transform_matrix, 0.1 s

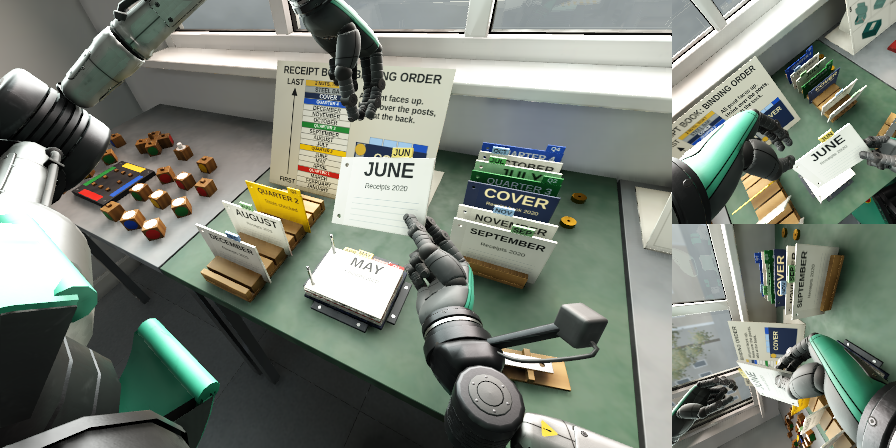R 427 176 943, 42 84 34, 73 -10 -67, 0, tips 15 40 124, 23 54 126, 5 53 125, -10 41 58, -21 40 52. L 497 305 1044, -32 -21 -92, -95 6 32, 13, tips 15 -33 124, 23 -61 125, 5 -61 125, -10 -41 60, -21 -39 54. Base. Head 38 36. Camera 152 54 1239, 52 50 -70, 60 -79 -12
right matrix: 0.531 0.734 0.423 0.427 -0.533 -0.099 0.840 0.176 0.659 -0.671 0.339 0.943; gripper: 0.000; thumb: 0.015 0.040 0.124; index: 0.023 0.054 0.126; middle: 0.005 0.053 0.125; ring: -0.010 0.041 0.058; little: -0.021 0.040 0.052
left matrix: 0.011 -0.946 -0.325 0.497 -0.977 0.059 -0.206 0.305 0.214 0.320 -0.923 1.044; gripper: 0.013; thumb: 0.015 -0.033 0.124; index: 0.023 -0.061 0.125; middle: 0.005 -0.061 0.125; ring: -0.010 -0.041 0.060; little: -0.021 -0.039 0.054
base: 0.000 0.000 0.000
head: 0.663 0.623

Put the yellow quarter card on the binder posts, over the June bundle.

right matrix: 0.644 0.581 0.498 0.413 -0.548 -0.104 0.830 0.185 0.534 -0.807 0.252 0.931; thumb: 0.017 0.062 0.115; index: 0.021 0.043 0.121; middle: 0.005 0.043 0.119; ring: -0.011 0.042 0.057; little: -0.021 0.041 0.052
left matrix: 0.038 -0.968 -0.247 0.485 -0.973 0.020 -0.228 0.350 0.226 0.249 -0.942 1.021; gripper: 0.014; thumb: 0.015 -0.032 0.125; index: 0.024 -0.062 0.126; middle: 0.005 -0.061 0.126; ring: -0.010 -0.042 0.063; little: -0.022 -0.039 0.056
